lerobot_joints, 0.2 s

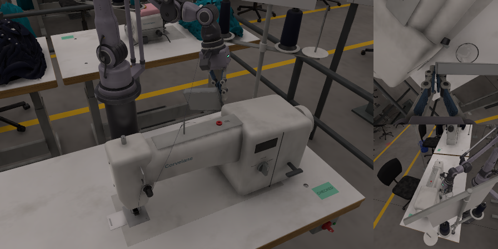R joints 4 -3 118 -5 74 88, 401 -50 229, 26 -11 -96, -96 1 -26, 2. Camera 573 -825 741, -27 74 -62, 94 35 1
{"j1.pos": 4.1, "j2.pos": -2.8, "j3.pos": 117.9, "j4.pos": -5.4, "j5.pos": 74.4, "j6.pos": 88.1, "grip.pos": 2}

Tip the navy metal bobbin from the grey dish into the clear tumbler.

{"j1.pos": 1.2, "j2.pos": -4.7, "j3.pos": 124.2, "j4.pos": -12.8, "j5.pos": 71.9, "j6.pos": 89.5, "grip.pos": 0}
